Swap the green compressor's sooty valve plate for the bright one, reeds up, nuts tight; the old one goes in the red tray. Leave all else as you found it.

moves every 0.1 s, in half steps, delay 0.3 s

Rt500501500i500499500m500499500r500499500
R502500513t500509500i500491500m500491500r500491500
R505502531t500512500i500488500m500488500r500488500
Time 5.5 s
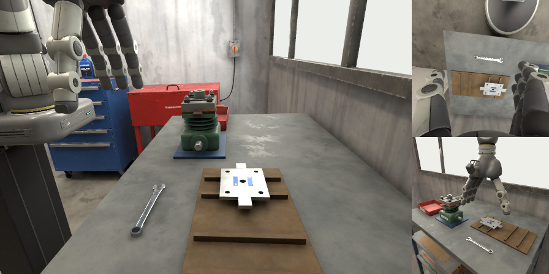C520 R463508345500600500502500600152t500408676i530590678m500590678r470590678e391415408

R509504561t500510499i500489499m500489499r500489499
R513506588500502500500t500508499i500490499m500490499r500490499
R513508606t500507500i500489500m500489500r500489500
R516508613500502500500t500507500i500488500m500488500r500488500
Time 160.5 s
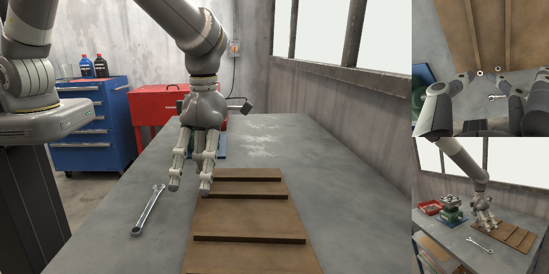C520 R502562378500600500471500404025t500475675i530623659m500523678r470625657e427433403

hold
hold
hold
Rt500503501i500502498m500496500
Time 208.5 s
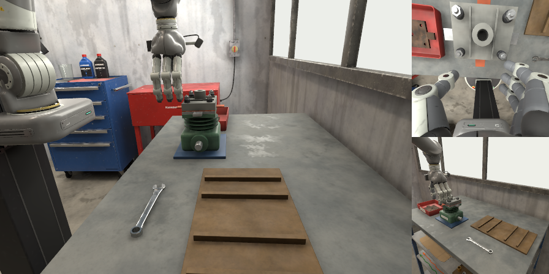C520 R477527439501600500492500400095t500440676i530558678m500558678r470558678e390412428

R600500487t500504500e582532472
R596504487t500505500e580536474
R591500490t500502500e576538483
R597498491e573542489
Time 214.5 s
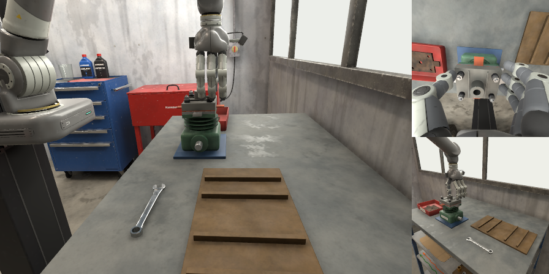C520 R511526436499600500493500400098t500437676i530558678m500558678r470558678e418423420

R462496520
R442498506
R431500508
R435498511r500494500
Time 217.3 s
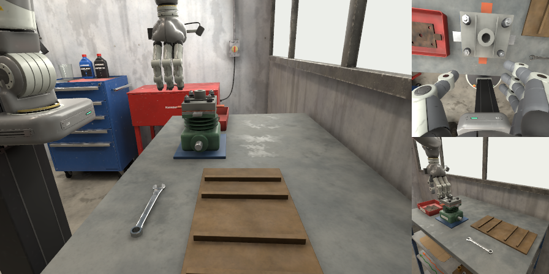C520 R478518442500600500492500400095t500440676i530558678m500558678r470558678e387412430

Rt500495502i500511500m500505502r500509501
Rt500488503i500527498m500516502r500529498
Rt500474502i500552487m500521502r500544493
Rt500476500i500548483m500522500r500551481
Rt500480497m500517498r500532485
Rt500490498i500513491m500510498r500518488
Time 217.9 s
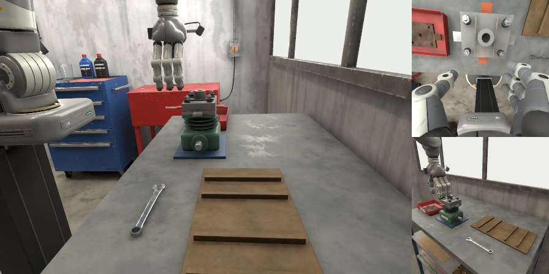C520 R478518442500600500492500400107t500435677i530570679m500565679r470570679e387412430

Rt500495498i500507495r500508494
Ri500505496r500507495
R500500498500498500500t500503500i500505496m500496500
R503500494500486500500t500511500m500488500
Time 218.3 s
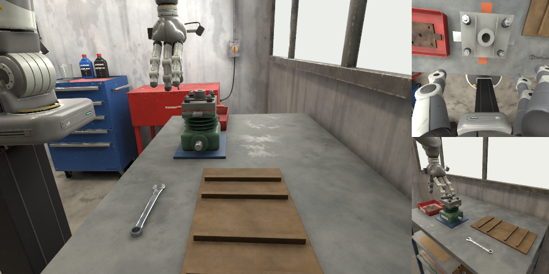C520 R478518442500600500492500400152t500409677i530617662m500589679r470618662e387412430

R506500491500472500500t500511500m500489500
R508502489500468500500t500510499m500490499
R508502489500468500500t500508499m500490499
R508500489500466500500t500507500m500489500
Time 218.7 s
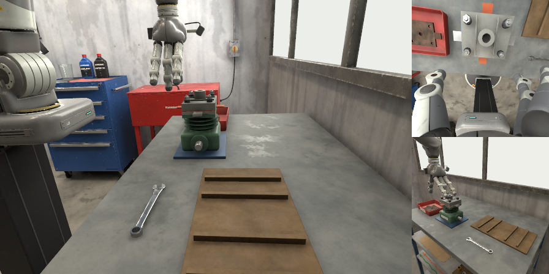C520 R478518442500600500497500400149t500412677i530624657m500584679r470625657e388412430

R506500489500466500500t500506500m500488500
R506502489500468500500t500507499m500488500
R508500491500468500500t500507499m500488500
R508500491500468500500t500508500m500488500
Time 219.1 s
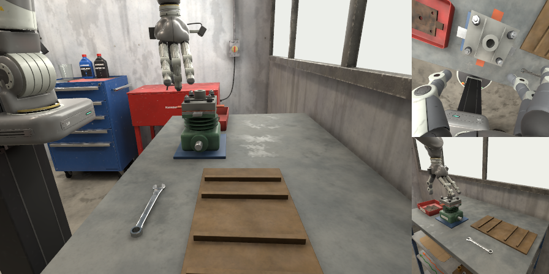C520 R480518439500600500523500403123t500424676i530624657m500570678r470625657e389412429

R508500489500468500500t500508500m500488500
R508500489500468500500t500509500m500488500
R508500489500468500500t500510500m500488500
R506502491500468500500t500510500m500488500
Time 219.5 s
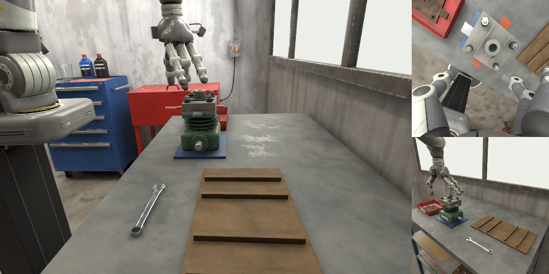C520 R482519437500600500547500412100t500432676i530624657m500555678r470625657e391413428

R506502491500466500500t500510500m500488500
R508500489500466500500t500509500m500488500
R508500489500468500500t500511500m500488500
R508500489500468498500t500512500m500489500e504502489
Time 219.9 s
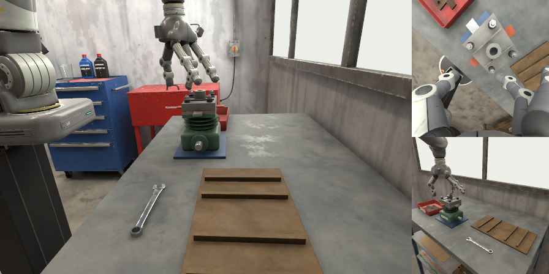C520 R483519435500600500568500426075t500442676i530624657m500540678r470625657e392413427

R508502489500468498500t500512500m500495500
R506502489500468500500t500512500m500496500
R508504491500468500500t500512500
R508506491500468500500t500513500
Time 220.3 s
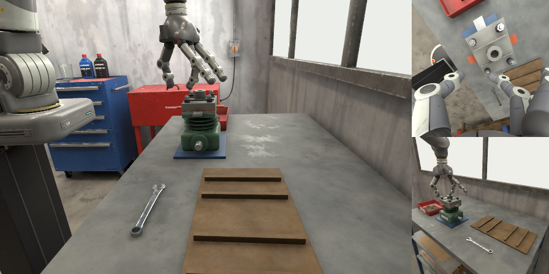C520 R485519433500600500585500447049t500454676i530624657m500526678r470625657e394413425

R506508489500468500500t500502500m500498500
R506510489500468500500t500506498i500498502m500489497r500498502
R508510491500468500500t500504500i500501500m500500499r500499500
R505508495498480500500t500507499i500499501m500494498r500499501
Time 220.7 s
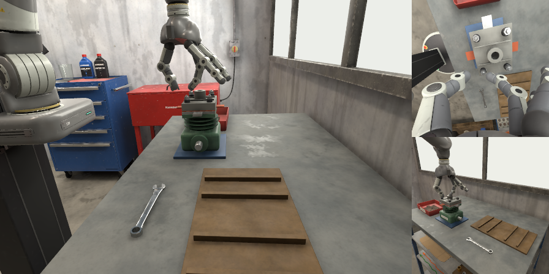C520 R487520430500600500595500470031t500468676i530624657m500522678r470625657e395414424

Rt500513496i500493506m500486494r500496503
Rt500501500i500501500m500502501r500503497
Rt500499501m500509503
hold
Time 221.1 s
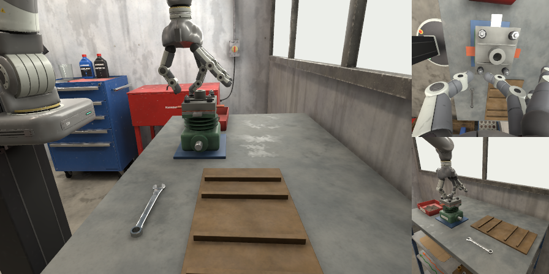C520 R488522428500600500600500491021t500474676i530624657m500518677r470622660e397415422

hold
hold
hold
hold
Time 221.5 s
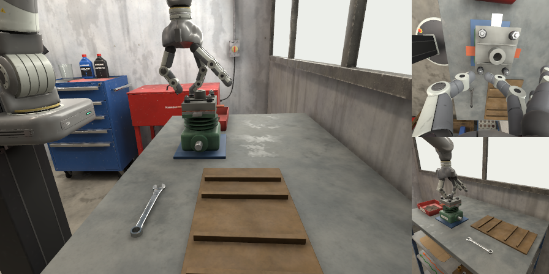C520 R488522428500600500600500491020t500476675i530624657m500520678r470624657e397414422

R500510500
R500522500
R500526500
R500522500
R498512500
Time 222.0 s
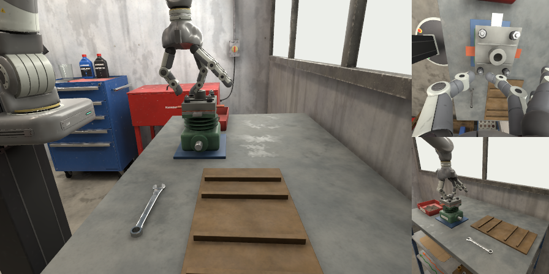C520 R488524428500600500600500491022t500476675i530625657m500521678r470625657e398415422

hold
hold
Rt500503500m500496500
Rt500504500
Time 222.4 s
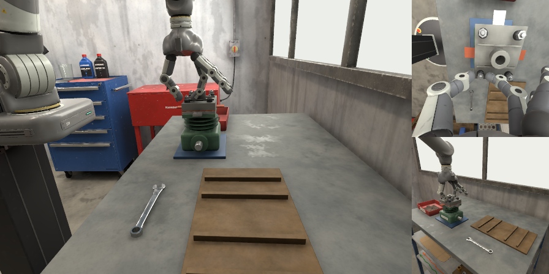C520 R488528428500600500600500491022t500476675i530625657m500521678r470625657e400415421

Rt500504500m500495500
Rt500504500m500495500
Rt500504500m500495500
Rt500504500m500501500
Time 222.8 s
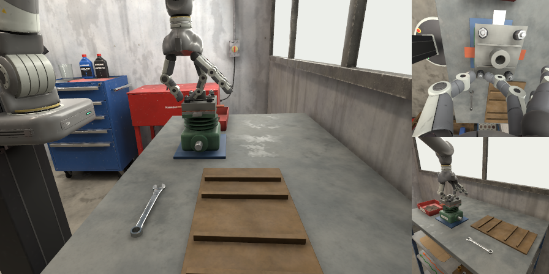C520 R488527428500600500600500491017t500479675i530625657m500518678r470625657e399415421

R500500500t500504501m500501500
Rt500507497i500497503m500486494r500497502
Rt500515493i500494505m500471487r500493506
Rt500522488i500493506m500463479r500492506
R500500500502504500500i500492506m500465481r500492506
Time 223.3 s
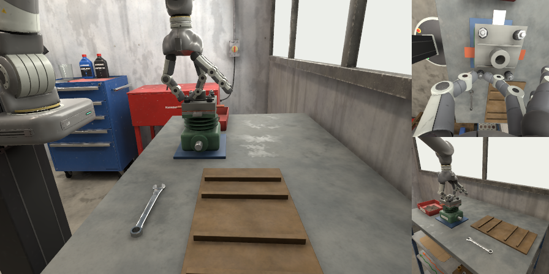C520 R488527428500600500600500491012t500482676i530625657m500517678r470625657e399415421

R500500500502526500500t500522489i500492506m500465481r500492506
R500500500500550500500i500492506r500492505
R500500500500560500500i500492505r500492505
R500500500500560500500i500492505r500492505
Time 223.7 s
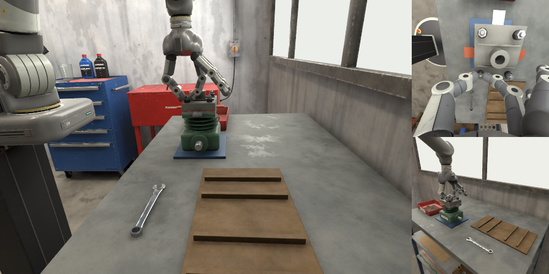C520 R488527428500600500599500490006t500484675i530617663m500514677r470616663e400415421

R500500500500560500500i500492505r500492504
R500498500500556500500i500492505r500492504
R500500500500534500500i500492504r500493504
R500500500
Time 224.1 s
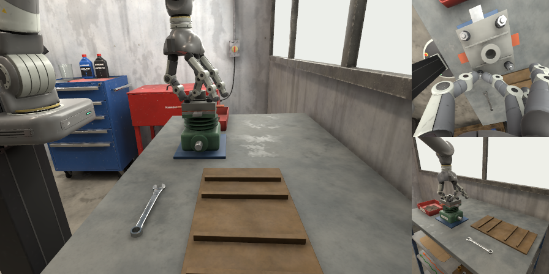C520 R488528428500600500586500450006t500484675i530607670m500513677r470607670e399415422

Ri500496502r500495503
Ri500497501
Rt500517492i500498501m500473487r500498501
Rt500506498i500501500m500490497r500501499
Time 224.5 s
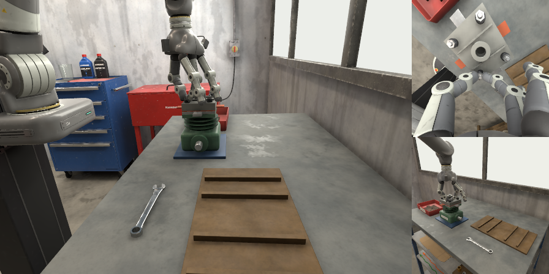C520 R488527428500600500570500428006t500484675i530598675m500514677r470598674e399415423

R500500500500500500500t500499500i500502499m500501500r500502499
Rt500498500m500502500
Rt500497500m500503500
R500500500t500496500m500503500
Rt500494500i500514492m500505500r500514493
Rt500496500i500517490r500519489
R500500500500498500500i500516490r500517489
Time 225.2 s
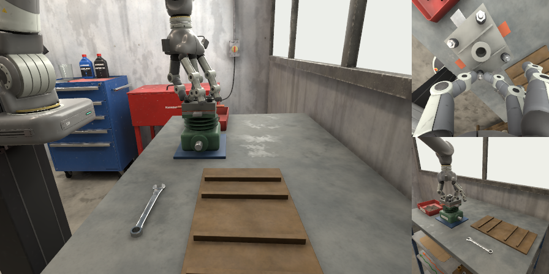C520 R488527428500600500570500429012t500481675i530597675m500517678r470597675e399415423

R500500500500472500500i500514490r500512491
R500500500500434500500i500511492r500510492
R500500500500412500500i500508494r500507494
R500500500500408500500
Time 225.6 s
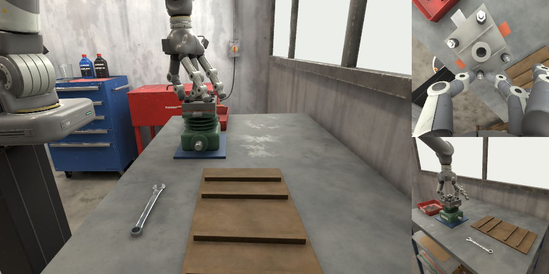C520 R488527428500600500571500429022t500477676i530612666m500521678r470614666e399415423

R500500500500408502500i500501499e503502484
R500500500500410502500r500501499
R500500498500438500500i500501499
R500498500500476500500i500502498
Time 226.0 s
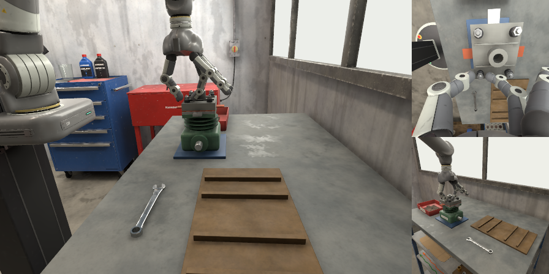C520 R488527428500600500600500491022t500476676i530624658m500522678r470624658e399415422

R500498500500496500500
hold
Rt500501500i500502498m500498500
Rt500504500m500495500
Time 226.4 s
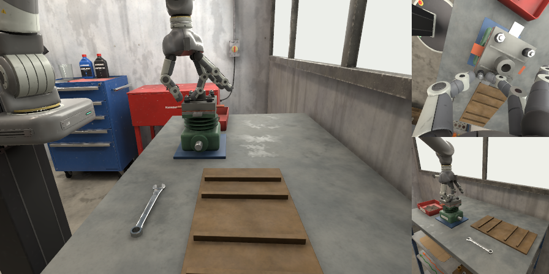C520 R488527428500600500596500528022t500476676i530623659m500522678r470624657e400415420

hold
Rt500504500m500495500
Rt500504500m500495500
Rt500504500m500495500
Rt500504501m500500499
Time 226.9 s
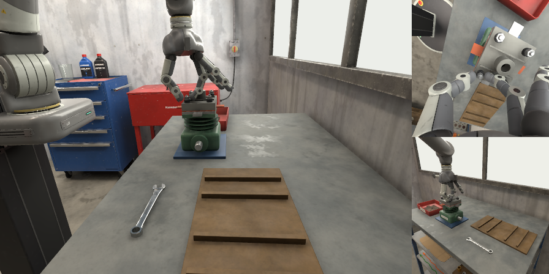C520 R488527428500600500596500528016t500479676i530622660m500518678r470624657e400415420

Rt500505498i500502498m500490496r500498501
Rt500514493i500499501m500476488r500493506
Rt500522489i500495504m500464481r500492506
Rt500522489i500492506m500465480r500492506
R500500500500522500500t500522489i500492506m500465481r500492506
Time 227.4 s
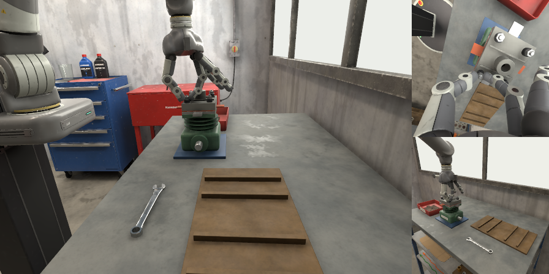C520 R488527428500600500596500528009t500483676i530621660m500515678r470623658e400415420

R500500500500554500500i500492506r500492505
R500500500500572500500i500492505r500492505
R500500500500576500500r500492505
R500500500500554500500r500492504
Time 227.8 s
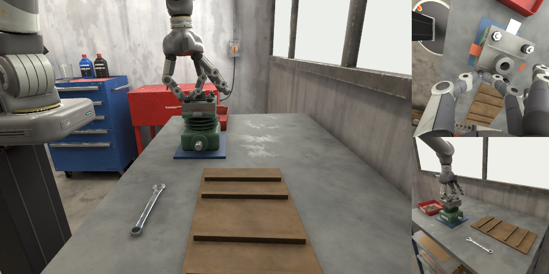C520 R488527428500600500599500515007t500484675i530613667m500513677r470613666e400415420

Ri500495503r500492504
R500500500500504500500i500493503r500493504
hold
Rt500520490i500497502m500468483r500496502
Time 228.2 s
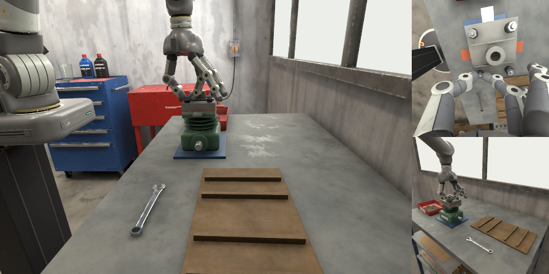C520 R488527428500600500596500471007t500484675i530606671m500513677r470602672e400415422

Rt500509496i500502500m500485494r500499500
R500500500500498500500t500499500i500503499m500500501r500502498
Rt500498500m500501500
Rt500498500m500503500r500503499
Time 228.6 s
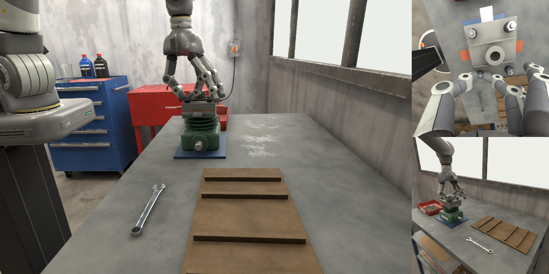C520 R488528428500600500595500470007t500483675i530600674m500513677r470596675e400415422

Rt500497500m500503499
Rt500495500i500509494m500506500r500509495
Rt500495500i500514491r500514492
Rt500497500i500515490r500515491
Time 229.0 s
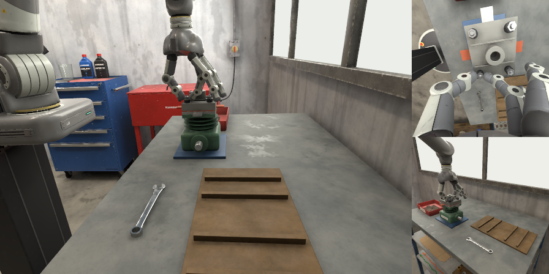C520 R488527428500600500596500471013t500481675i530602673m500516678r470600673e400415422

R500490500i500513490r500512492
R500474500i500509493r500511492
R508464499500494500500
R529464497500484500500i500504496r500505496
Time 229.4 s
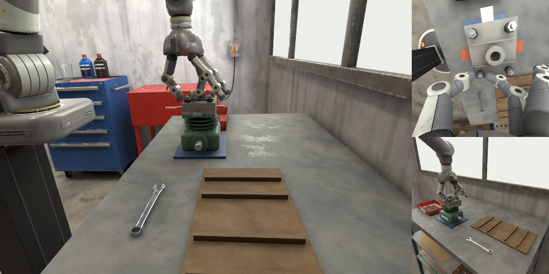C520 R488527428500600500596500471022t500476676i530617664m500522678r470614665e400415422

R556476494500472500500
R578494494500458502500
R574512495500460502500i500501499
R541528497500478500500
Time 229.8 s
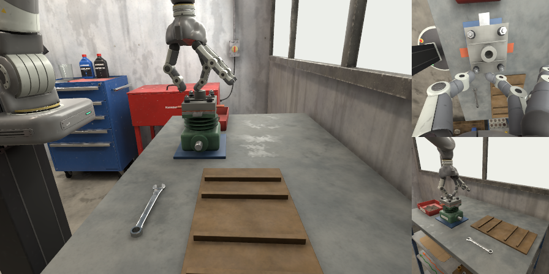C520 R493520428501600500598500479023t500476676i530623658m500522678r470624658e399415422

R511532498
R500530498
R500524500500500498500
hold
